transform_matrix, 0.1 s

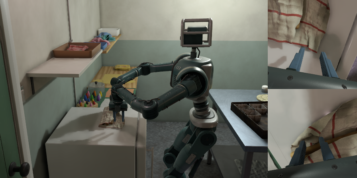R 532 -4 41, 0 0 -100, -1 100 0, 34. L 481 188 65, 0 -9 -100, -100 -5 1, 39. Base. Camera 203 1672 773, 12 -94 -32, -99 -12 0
right matrix: -1.000 -0.007 0.000 0.532 -0.007 1.000 -0.004 -0.004 0.000 -0.004 -1.000 0.041; gripper: 0.034
left matrix: 0.050 -0.999 -0.002 0.481 -0.994 -0.049 -0.092 0.188 0.092 0.006 -0.996 0.065; gripper: 0.039
base: 0.000 0.000 0.000

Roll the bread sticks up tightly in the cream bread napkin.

right matrix: -1.000 -0.004 0.001 0.531 -0.004 1.000 -0.004 -0.003 -0.001 -0.004 -1.000 0.038
